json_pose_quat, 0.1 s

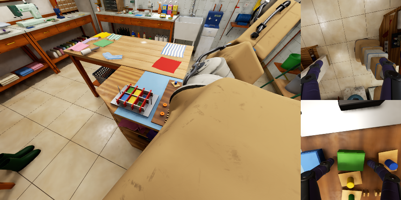R -49 -670 41, 0 1 -100, -7 100 0, 76, tips 0 -47 146, 0 46 147. L 330 335 340, 0 0 -100, 0 -100 0, 126, tips 0 75 146, 0 -74 147. Base. Head -60 50. Camera 52 -69 567, 32 -55 -77, -87 -50 0
{"right": {"position": [-0.049, -0.670, 0.041], "rotation": [0.001, -0.034, 0.999, 0.003], "gripper": 0.076, "thumb": [0.000, -0.047, 0.146], "index": [0.000, 0.046, 0.147]}, "left": {"position": [0.330, 0.335, 0.340], "rotation": [0.000, 1.000, 0.000, -0.001], "gripper": 0.126, "thumb": [0.000, 0.075, 0.146], "index": [0.000, -0.074, 0.147]}, "base": [0.000, 0.000, 0.000], "head": [-1.045, 0.874]}

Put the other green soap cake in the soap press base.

{"right": {"position": [-0.049, -0.670, 0.039], "rotation": [0.001, -0.034, 0.999, 0.002]}}
